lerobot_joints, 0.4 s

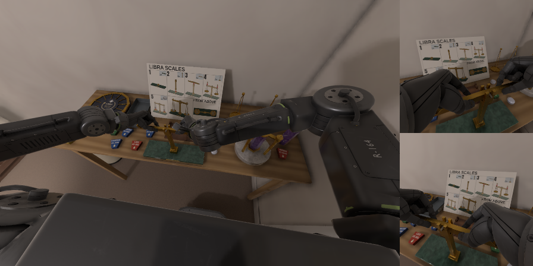R joints 87 14 -107 119 25 -62 142, 416 142 213, -2 65 -76, 100 0 -3, 1, tips 13 28 104, 14 46 105, 6 38 53, -8 36 47, -19 35 43. L joints 23 90 -45 131 73 -22 59, 416 231 213, -2 -64 -77, -100 0 3, 1, tips 12 -28 104, 14 -45 105, 6 -38 52, -8 -36 47, -18 -35 43. Torso joints 784. Base. Head 8 56. Camera 124 13 643, 56 8 -83, 15 -99 0
{"right_j1.pos": 87.1, "right_j2.pos": 14.5, "right_j3.pos": -107.5, "right_j4.pos": 119.4, "right_j5.pos": 24.6, "right_j6.pos": -61.9, "right_j7.pos": 142.4, "right_grip.pos": 1, "right_thumb_x.pos": 12.7, "right_thumb_y.pos": 28.4, "right_thumb_z.pos": 103.9, "right_index_x.pos": 13.7, "right_index_y.pos": 46.1, "right_index_z.pos": 105.3, "right_middle_x.pos": 5.5, "right_middle_y.pos": 38.2, "right_middle_z.pos": 52.6, "right_ring_x.pos": -8.3, "right_ring_y.pos": 35.7, "right_ring_z.pos": 46.8, "right_little_x.pos": -18.7, "right_little_y.pos": 35.0, "right_little_z.pos": 42.7, "left_j1.pos": 23.3, "left_j2.pos": 90.5, "left_j3.pos": -45.2, "left_j4.pos": 130.5, "left_j5.pos": 72.6, "left_j6.pos": -22.2, "left_j7.pos": 58.8, "left_grip.pos": 2, "left_thumb_x.pos": 12.1, "left_thumb_y.pos": -27.7, "left_thumb_z.pos": 104.4, "left_index_x.pos": 13.6, "left_index_y.pos": -45.3, "left_index_z.pos": 105.4, "left_middle_x.pos": 5.7, "left_middle_y.pos": -38.1, "left_middle_z.pos": 52.3, "left_ring_x.pos": -8.4, "left_ring_y.pos": -35.8, "left_ring_z.pos": 47.2, "left_little_x.pos": -18.1, "left_little_y.pos": -35.0, "left_little_z.pos": 42.7, "t1.pos": 784.4, "forward.pos": 0.0, "left.pos": 0.0, "turn_left.pos": 0.0, "pan.pos": 8.3, "tilt.pos": 55.6}

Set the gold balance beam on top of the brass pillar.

{"right_j1.pos": 87.2, "right_j2.pos": 14.5, "right_j3.pos": -107.5, "right_j4.pos": 119.3, "right_j5.pos": 24.7, "right_j6.pos": -61.9, "right_j7.pos": 142.3, "right_grip.pos": 4, "right_thumb_x.pos": 12.7, "right_thumb_y.pos": 27.4, "right_thumb_z.pos": 103.9, "right_index_x.pos": 13.7, "right_index_y.pos": 48.0, "right_index_z.pos": 105.5, "right_middle_x.pos": 5.5, "right_middle_y.pos": 38.2, "right_middle_z.pos": 52.5, "right_ring_x.pos": -8.4, "right_ring_y.pos": 35.5, "right_ring_z.pos": 47.0, "right_little_x.pos": -18.6, "right_little_y.pos": 35.0, "right_little_z.pos": 42.7, "left_j1.pos": 23.2, "left_j2.pos": 90.4, "left_j3.pos": -45.3, "left_j4.pos": 130.5, "left_j5.pos": 72.5, "left_j6.pos": -22.1, "left_j7.pos": 58.8, "left_grip.pos": 2, "left_thumb_x.pos": 12.1, "left_thumb_y.pos": -26.0, "left_thumb_z.pos": 104.4, "left_index_x.pos": 13.5, "left_index_y.pos": -47.0, "left_index_z.pos": 105.3, "left_middle_x.pos": 5.4, "left_middle_y.pos": -37.6, "left_middle_z.pos": 52.7, "left_ring_x.pos": -8.9, "left_ring_y.pos": -35.4, "left_ring_z.pos": 46.8, "left_little_x.pos": -17.6, "left_little_y.pos": -34.2, "left_little_z.pos": 43.5, "t1.pos": 784.6, "forward.pos": 0.0, "left.pos": 0.1, "turn_left.pos": 0.0, "pan.pos": 8.2, "tilt.pos": 55.6}
